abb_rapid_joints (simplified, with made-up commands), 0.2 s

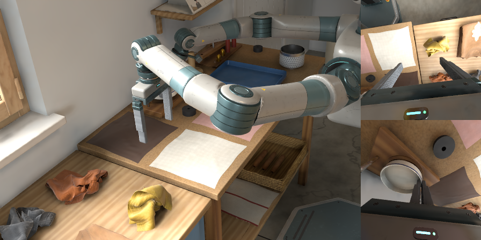R joints 87 0 -84 60 -106 70 -154, 789 134 75, 34 25 -91, -58 81 0, 5. L joints 137 69 -125 96 106 -98 23, 529 533 228, 0 0 -100, 0 100 0, 128. Torso joints 599. Base. Camera -193 1446 990, 48 -69 -54, -85 -53 -7
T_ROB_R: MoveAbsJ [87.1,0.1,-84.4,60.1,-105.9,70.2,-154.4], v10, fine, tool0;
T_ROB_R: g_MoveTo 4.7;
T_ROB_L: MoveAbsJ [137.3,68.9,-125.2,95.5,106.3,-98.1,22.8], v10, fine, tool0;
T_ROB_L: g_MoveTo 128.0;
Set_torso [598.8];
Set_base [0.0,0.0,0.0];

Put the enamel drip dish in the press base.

T_ROB_R: MoveAbsJ [86.8,-1.0,-84.7,57.7,-106.2,69.8,-155.0], v50, fine, tool0;
T_ROB_R: g_MoveTo 0.5;
Set_base [0.0,0.1,0.0];
